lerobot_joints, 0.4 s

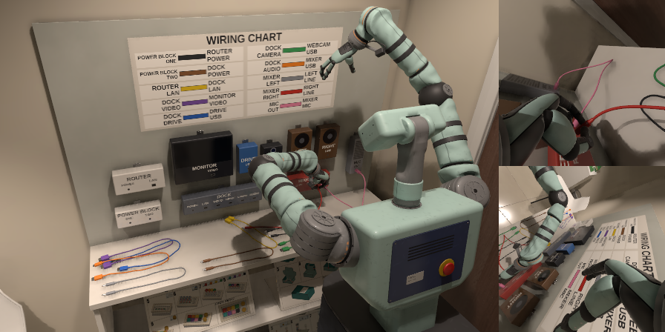R joints 142 44 -69 49 145 -117 -1, 535 -82 606, 44 -29 -85, 27 94 -18, 81, tips 13 -10 103, 18 89 104, 3 90 105. L joints 104 29 -95 74 116 -36 -25, 584 -85 122, 31 0 -95, -2 100 0, 0, tips 14 -30 90, 16 -46 91, 6 -38 53. Torso joints 203. Base. Camera -502 631 921, 82 -31 -48, -35 -93 1
{"right_j1.pos": 141.5, "right_j2.pos": 43.6, "right_j3.pos": -68.6, "right_j4.pos": 49.3, "right_j5.pos": 144.7, "right_j6.pos": -116.7, "right_j7.pos": -1.1, "right_grip.pos": 100, "right_thumb_x.pos": 12.6, "right_thumb_y.pos": -10.4, "right_thumb_z.pos": 103.3, "right_index_x.pos": 17.8, "right_index_y.pos": 89.0, "right_index_z.pos": 104.3, "right_middle_x.pos": 3.4, "right_middle_y.pos": 89.6, "right_middle_z.pos": 105.3, "left_j1.pos": 103.7, "left_j2.pos": 28.8, "left_j3.pos": -94.7, "left_j4.pos": 73.6, "left_j5.pos": 116.0, "left_j6.pos": -36.4, "left_j7.pos": -25.2, "left_grip.pos": 0, "left_thumb_x.pos": 14.0, "left_thumb_y.pos": -30.0, "left_thumb_z.pos": 90.5, "left_index_x.pos": 16.1, "left_index_y.pos": -46.3, "left_index_z.pos": 91.4, "left_middle_x.pos": 5.7, "left_middle_y.pos": -38.1, "left_middle_z.pos": 52.7, "t1.pos": 203.1, "forward.pos": 0.0, "left.pos": 0.0, "turn_left.pos": 0.0}

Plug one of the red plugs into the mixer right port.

{"right_j1.pos": 141.5, "right_j2.pos": 43.6, "right_j3.pos": -68.6, "right_j4.pos": 49.2, "right_j5.pos": 144.7, "right_j6.pos": -116.6, "right_j7.pos": -1.2, "right_grip.pos": 100, "right_thumb_x.pos": 12.6, "right_thumb_y.pos": -10.3, "right_thumb_z.pos": 103.3, "right_index_x.pos": 17.8, "right_index_y.pos": 89.0, "right_index_z.pos": 104.3, "right_middle_x.pos": 3.4, "right_middle_y.pos": 89.6, "right_middle_z.pos": 105.3, "left_j1.pos": 101.8, "left_j2.pos": 28.2, "left_j3.pos": -93.6, "left_j4.pos": 71.7, "left_j5.pos": 116.3, "left_j6.pos": -36.5, "left_j7.pos": -28.0, "left_grip.pos": 0, "left_thumb_x.pos": 14.5, "left_thumb_y.pos": -36.3, "left_thumb_z.pos": 88.2, "left_index_x.pos": 18.1, "left_index_y.pos": -37.2, "left_index_z.pos": 85.3, "left_middle_x.pos": 5.7, "left_middle_y.pos": -38.0, "left_middle_z.pos": 52.9, "t1.pos": 203.1, "forward.pos": 0.0, "left.pos": 0.1, "turn_left.pos": 0.0}
